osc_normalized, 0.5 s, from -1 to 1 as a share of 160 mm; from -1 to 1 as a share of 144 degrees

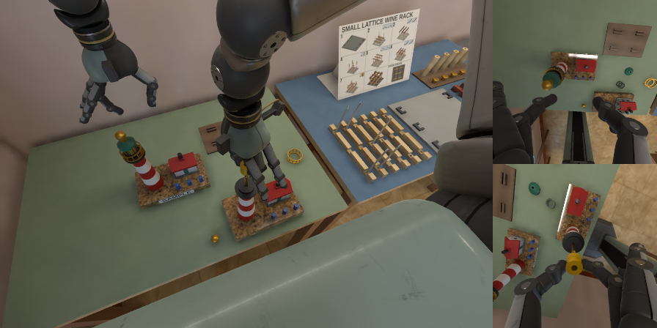R 364 -116 1116, -3 -2 -100, -92 -40 4, 17, tips 0 -20 144, 23 87 141, 0 16 146, -23 78 145. L 585 76 1164, 0 1 -100, 0 -100 -1, 55, tips 0 37 145, 23 -102 129, 0 -36 147, -23 -103 129. Base. Head -21 57. Camera 120 -25 1531, 50 -19 -84, -36 -93 0

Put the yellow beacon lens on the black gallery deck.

[-0.013, 0.026, -0.005, 0.000, 0.000, 0.000, 0.96, 0.000, 0.000, 0.000, 0.000, 0.000, 0.000, 0.000, 0.000, 0.000, 0.000, 0.000, 0.000, -0.001, -0.003, 0.001, 0.000, 0.000, 0.000, 0.11, 0.000, 0.000, 0.000, 0.000, 0.000, 0.000, 0.000, 0.000, 0.000, 0.000, 0.000, 0.000, 0.000, 0.000, 0.000, 0.000, 0.000]
